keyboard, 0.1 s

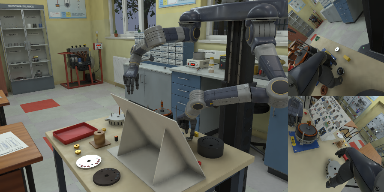R -68 349 1340, 0 100 0, -33 0 -94, 93, tips 15 -7 124, 24 101 125, 6 101 126, -10 40 66, -22 39 59. L 205 506 1062, 0 100 0, 22 0 -98, 28, tips 15 -17 124, 15 -76 125, 7 -44 74, -10 -40 66, -22 -39 60. Base. Camera 1360, -1 28 96, 100 3 0

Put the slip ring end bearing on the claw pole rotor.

L> f5 w1 x1
